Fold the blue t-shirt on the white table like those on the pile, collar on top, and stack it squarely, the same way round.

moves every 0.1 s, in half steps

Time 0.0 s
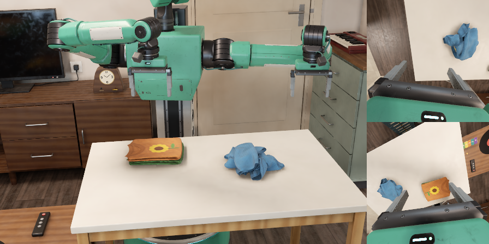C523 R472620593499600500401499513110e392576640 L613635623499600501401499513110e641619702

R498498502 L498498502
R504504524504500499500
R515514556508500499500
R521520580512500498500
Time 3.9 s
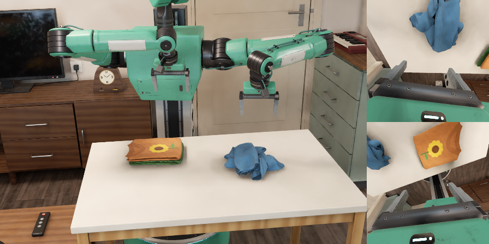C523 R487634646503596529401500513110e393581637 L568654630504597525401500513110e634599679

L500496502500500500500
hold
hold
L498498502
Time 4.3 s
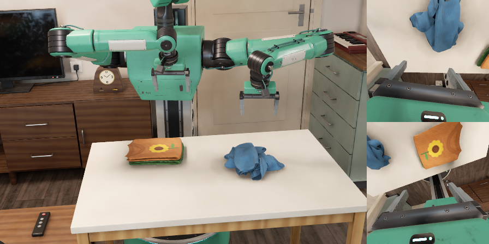C523 R487634646503596529401500513110e393581637 L569654630504597526401500513110e634599679

hold
L499498504
L499496504
hold
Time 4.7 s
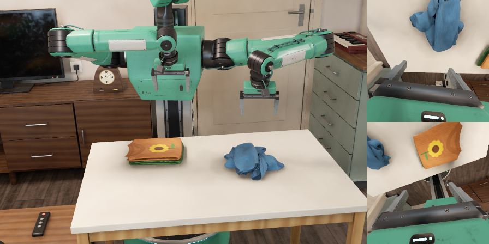C523 R487634646503596529401500513110e393581637 L569653630504597525401500513110e634599679

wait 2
L496498503
R494498501 L494498501 B500501500
R490498500 L492498499 B499503501
R488498500 L488498498 B498504502
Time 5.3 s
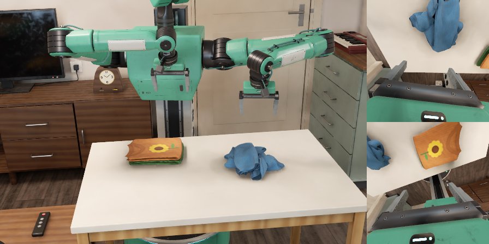C523 R487634646504596529401500512110e392582637 L568653630504597525401500513110e635599679

R488498500500502500500 L486498498 B498505502
R482498501 L481498497500502500500 B497506503
R477500498 L477498494 B497507503
R475500498 L475498494500502500500 B496508504
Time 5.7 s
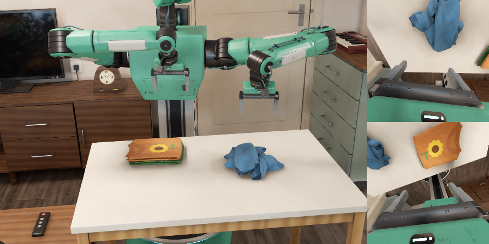C523 R487634646504596529401500513110e392582638 L568654630504597526401500513110e636595677

R473498496500502500500 L472498492 B496509504
R471498497 L470498491 B496511504
R469498497500502500500 L468496489500502500500 B495512505
R466498493e469500511 L466498489 B495512505
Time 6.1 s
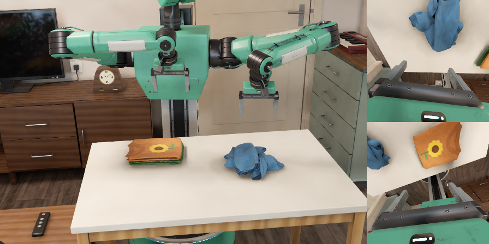C523 R487634646504595529401500513110e393583640 L568653630504597526401501512110e637591675

R465498496498502500500 L464498490498504500500 B495512506
R461498494498504500500 L460498488 B494513506
R461500494 L458498489500502500500 B493514506
R461498494500502500500 L460498488500502502500e469486460 B494515506
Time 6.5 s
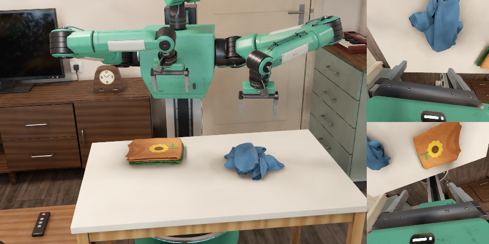C523 R487634646504596529401500513110e393584643 L568653630504597525401501513110e639585672

R459498495500502500500 L457498487500502502500e469488460 B494515507
R458500493500504500500 L457500485500502500500e465484459 B493516507
R456500493 L455498485500504500500e463484457 B493516506
R457498495500502500500 L455496487 B494515506
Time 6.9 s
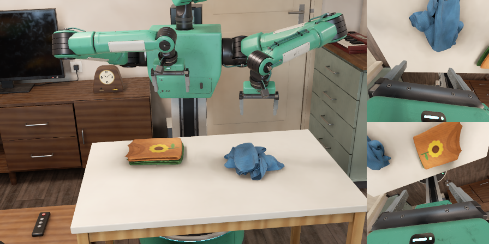C523 R487634646504596529401500513110e393585647 L568653630504597526401500513110e641582668

R456498493500502500500 L455498487500502500500 B494515507
R456498493500504500500 L455498487500502500500 B493515507
R459498495e467504520 L457498487498504500500 B493515506
R461498496e469502519 L460498488 B494515506
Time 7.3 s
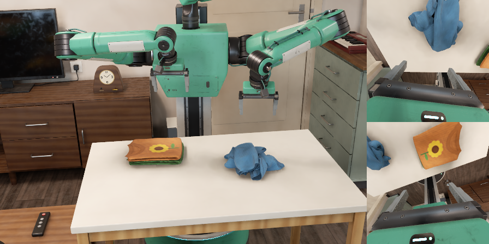C523 R487634646504596529401500513110e394587651 L568653630504597526401500513110e641578666

R461498494500502500500 L460498488500502500500 B494515506
R462500492 L461500486500502500500 B494514506
R465498494500504500500 L462500488500502500500 B494513506
R467498495 L464498490500502500500 B495512506
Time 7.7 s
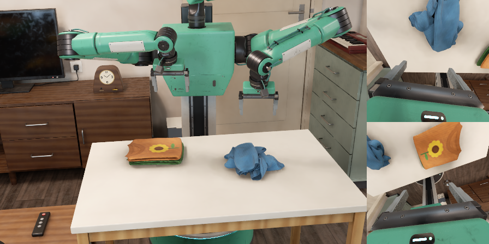C523 R487634646504595529401500513110e395588655 L568654630504597526401500513110e642576664

R469498497 L468498491e472502474 B495512505
R471498497498502500500 L470498491498502500500e476504478 B495511504
R475498496 L472498492 B496510504
R475498498500502500500 L475498494500502500500 B497509504
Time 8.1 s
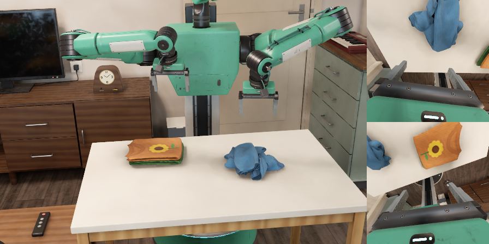C523 R487633646504596529401500513110e396590659 L568653630504597525401500513110e642576663

R477500498 L479498493 B497508504
R481500497 L483498493 B497506503
R486498500 L485498496 B498505502
R488498500 L488498500500502500500 B498504501
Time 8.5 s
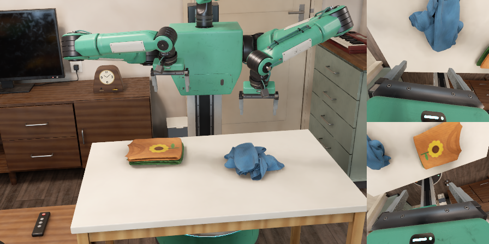C523 R487633646504596529401500513110e397591661 L568653630504597526401501512110e642575662

Re498498502 L492498499 B498503501
R496500501
R498498502 L498498502
R498498502500502500500
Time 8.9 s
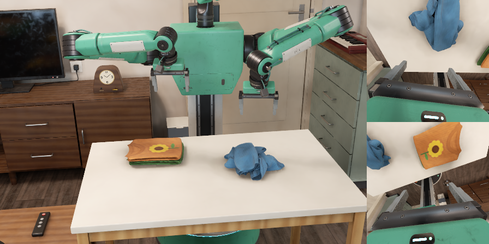C523 R487634646504596529401500513110e398591662 L568653630504597526401501513110e642575662

hold
hold
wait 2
L502498502
L506496499498498500500
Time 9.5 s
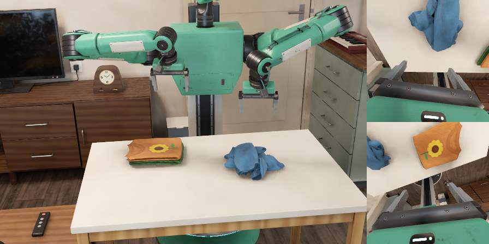C523 R487633646504596529401500513110e397591662 L568653630504597526401501513110e642575662

L512494498498496500500
L518490499498496500500e508492511
L522488496498494500500e511486516
L526486496496492501500e515488520
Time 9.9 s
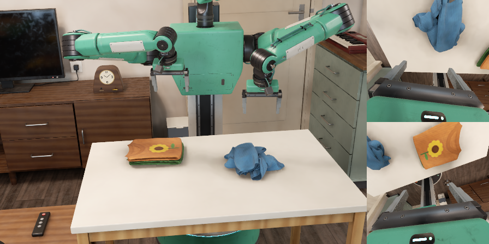C523 R487633646504596529401500513110e397591662 L571652629503597524401500510110e644573665

L532486495496490503500e520488525
L538484494494490503500e523486529
L542480495494488503500e524486533
L544478497494488503500e526486538
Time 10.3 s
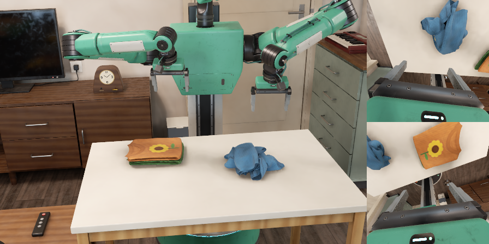C523 R487633646504596529401500513110e397591662 L579648628499598521400498502110e650570672

L548478496495486505500e529486542
L550478498493484505500e530486546
L553478500491484508500e533490551
L555476501491484508500e535494555
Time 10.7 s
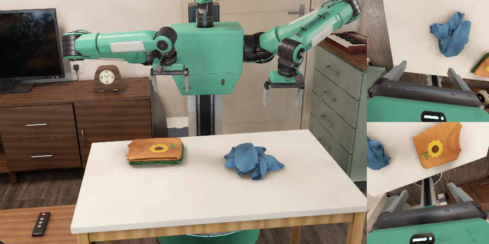C523 R487634646504596529401500513110e397591662 L589645627493598516400495492110e657567684

L555474501491482509500e536496557
L554476506492482511500e536500561
L554478507492482513500e537506563
L552480510492480515500e537512565
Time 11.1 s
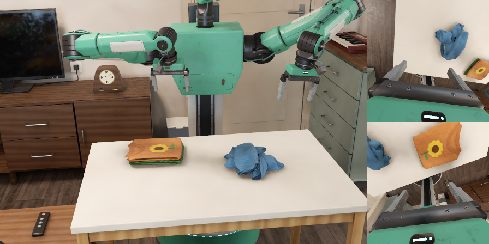C523 R487634646504596529401500513110e397591662 L602639628482598507404484478110e666567698

L548484510491482518500e537518565
L544486511491482520500e537526565
L541488514491482522500e537534563
L534490513490484524500e536542561
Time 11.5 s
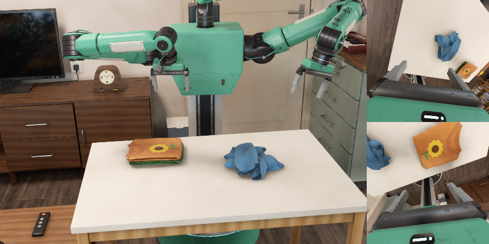C523 R487633646504596529401500513110e397591662 L611637630469595498410470468110e674574714

L526494512490486524500e534548557
L520498511490488526500e529552552
L514500510490490526500e528562546
L507504507490492526500e524566539
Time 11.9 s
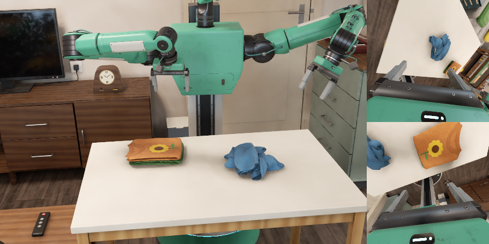C523 R487633646504596529401500513110e397591662 L617636632450585485423448462110e681586726

L503510506490496524500e521568531
L501514504489500522500e516566522
L498520502488506516500e512562514
L498526502487510510500e509564505
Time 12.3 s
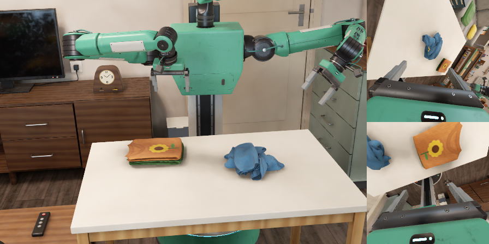C523 R487634646504596529401500513110e397591662 L618640632436574479433433468110e685602731

L496532501487514506500e508566499
L492536499486518502500e506568485
L488540498488522500500e501570480
Re502502498 L481540497488524498500e499566472
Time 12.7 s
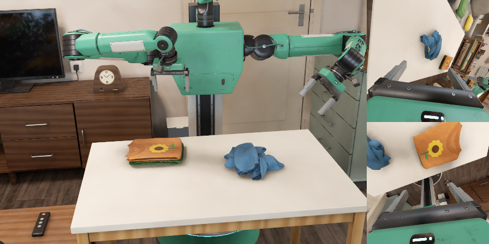C523 R487633646504596529401500513110e397591662 L616648631432570481432429483110e686615729

L473540494487526496500e496562462
L464534492485528496500e493554457
L460534490485530494500e490548451
L458532489485530492500e487540445
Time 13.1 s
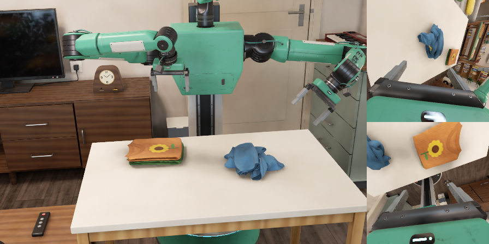C523 R487633646504596529401500513110e397591662 L610656630430570487429430503110e685626721

L454528489485532492500e484532440
L451524488484534490500e484520438
L449520488484534490500e482516436
L450518490486534488500e479510434
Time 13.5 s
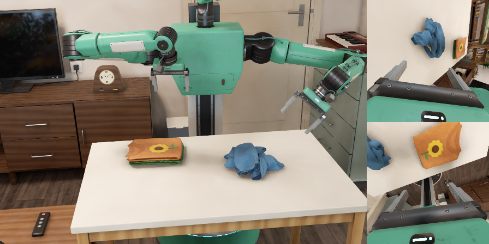C523 R487633646504596529401500513110e398591662 L600662626433574496428437529110e682630709

L452516490486534486500e477504433
L456512489483534484500e478494437
L460510490485532484500e476486437
L464508492485532484500e477484443
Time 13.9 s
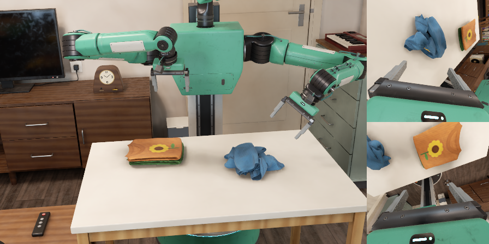C523 R487633646504596529401500513110e397591662 L590666623441581504433449554110e677629695

L468508489485532482500e475480443
L472506490487532482500e475470445
L476502490487530482500e473466448
L482500489487528480500e477464455
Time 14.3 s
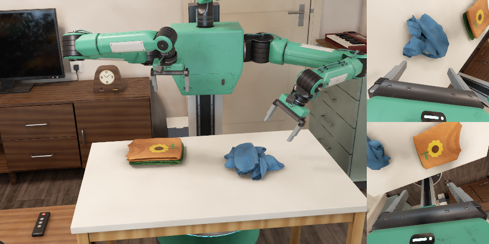C523 R487634646504596529401500513110e397591662 L584668621454588508443463573110e672623684

L486500490487526480500e475460457
L490498489489526480500e475462459
Re502502498 L494496489491524481500e476464465
L498494488491522481500e475462468
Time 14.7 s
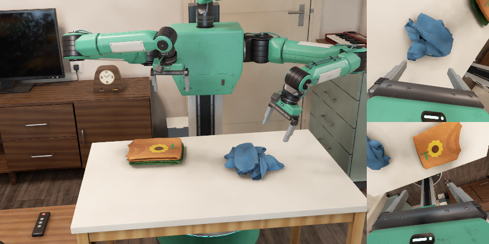C523 R487633646504596529401500513110e397591662 L581668617471595508456480587110e667615676

L502494489491520481500e477462473
L505492491491518483500e480464479
L505492491491516483500e481466481
L505492491493514485500e481466483
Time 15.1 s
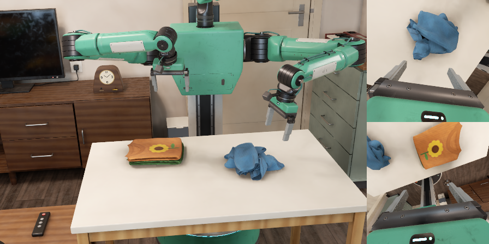C523 R487634646504596529401500513110e397591662 L582667615485599505467491594110e663607671

L507490491494512487500e484468486
L507490493494510487500e486474488
L507492495496510488500e486480488
L507494495496508490500e486482490
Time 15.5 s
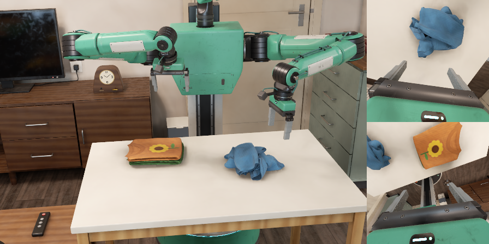C523 R487633646504596529401500513110e397591662 L584665613495600502474497597110e660601669

L505492495497506492500e489484492
L504494497497504494500e491488493
L502496500499502496500
L502496502500502498500
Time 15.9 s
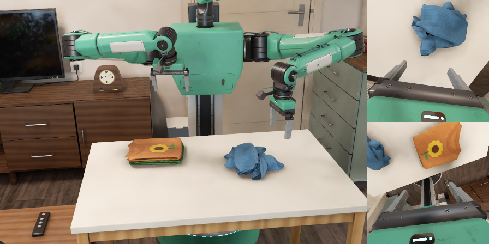C523 R487633646504596529401500513110e397591662 L585664612499600500477500597110e659598668

hold
hold
hold
L491520493500504500482
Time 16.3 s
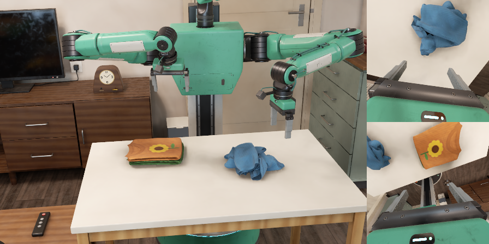C523 R487633646504596529401500513110e397591662 L585664612500600500478500598110e659598668

L483540484500510500463
L483548481500514500500
L483548482498514500474
L485546484498512500500
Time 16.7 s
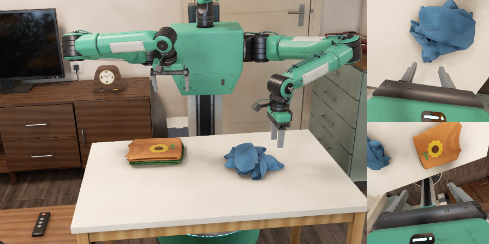C523 R487634646504596529401500513110e397591662 L582674608500600500487500599058e655602664

L486548486500510500500e478514477
L491550491500506500500e481514481
L496552499e490524487
L500552502
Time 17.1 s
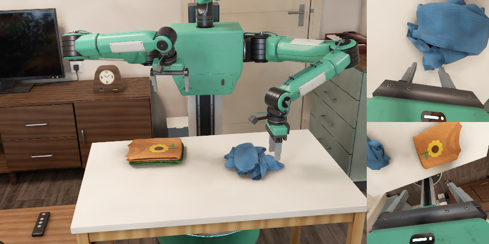C523 R487633646504596529401500513110e397591662 L580687605500600500492500600058e652606660

L500550502
L500530502
L500508502
hold
hold
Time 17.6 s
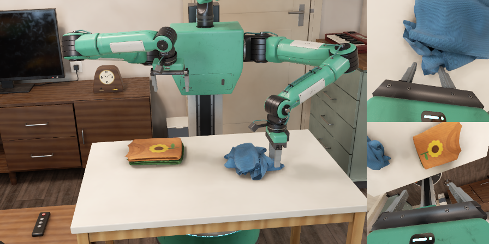C523 R487633646504596529401500513110e397591662 L580692605500600500492500600058e652610659

hold
L500502502
L500508502
L500510502
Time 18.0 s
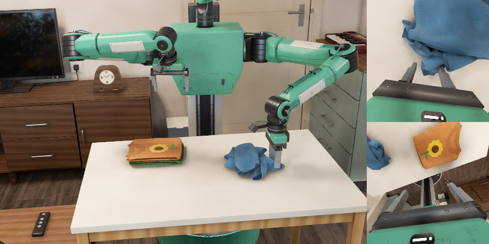C523 R487633646504596529401500513110e397591662 L580694605500600500492500600058e652610659

L498508500
L498508500
L498508502
L500508502
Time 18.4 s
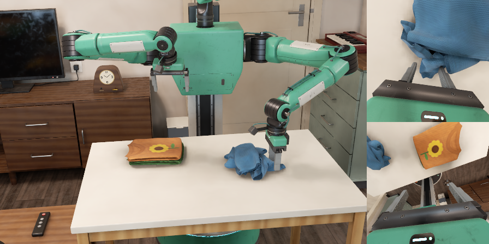C523 R487633646504596529401500513110e397591662 L580696605500600500492500600058e651611659

L500510502
L500510502
L500510502
L498510502
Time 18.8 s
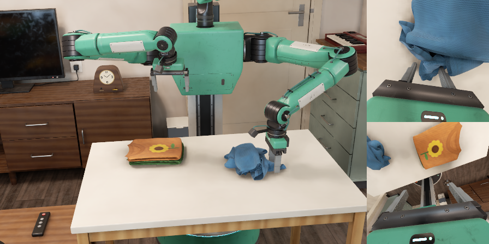C523 R487633646504596529401500513110e397591662 L580698605500600500492500600058e651613659

L498510502
L500498502
hold
hold
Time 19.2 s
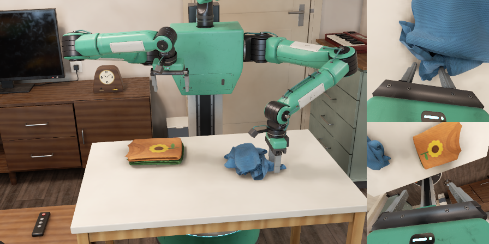C523 R487634646504596529401500513110e397591662 L580698605500600500492500600058e651613659

hold
hold
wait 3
L500500502500500500492
hold
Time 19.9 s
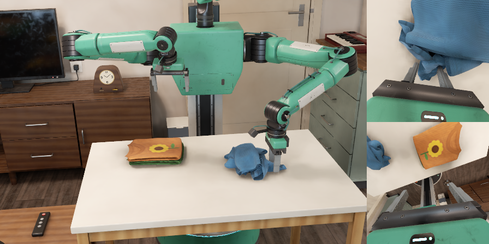C523 R487633646504596529401500513110e397591662 L580698605500600501492499600051e651613659

hold
hold
L500502500498500498490
L500502500498500498490
L500502502500500500503
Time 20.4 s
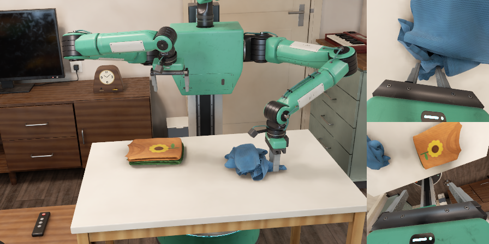C523 R487633646504596529401500513110e397591662 L580698605500600500492500600041e651613658

hold
L500502502498500500490
L500502502498500498490
hold
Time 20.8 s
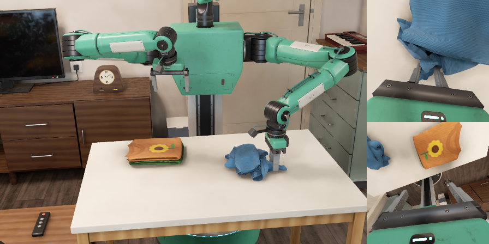C523 R487633646504596529401500513110e397591662 L580698606500600500492500600034e651613658

hold
L502502500500500500494
hold
hold
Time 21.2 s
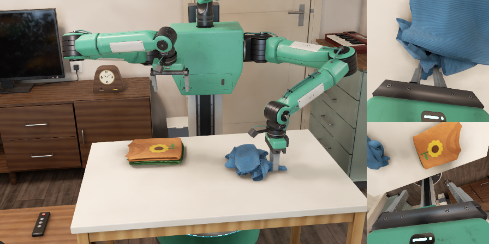C523 R487633646504596529401500513110e397591662 L580698605500600500492500600028e651613658

hold
L500504502498500500492
hold
L502502500500498500492
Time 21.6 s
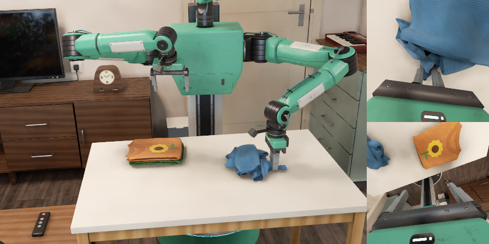C523 R487633646504596529401500513110e397591662 L580698606500600500492500600021e651613659

hold
L500504500500500498494
hold
L500502502
hold
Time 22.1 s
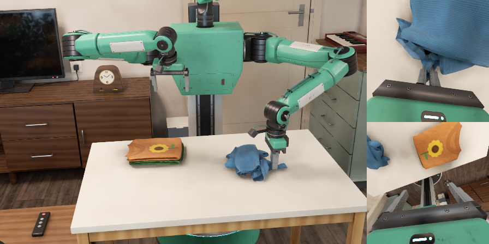C523 R487634646504596529401500513110e397591662 L580698605500600500492500600008e651613658

hold
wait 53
L500484502
L500470502
L500462502
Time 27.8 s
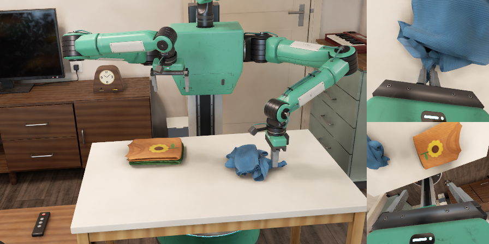C523 R487634646504596529401500513110e397591662 L580695605500600500492500600007e652612659

L500462502
L500460502
L500460502
L500460502
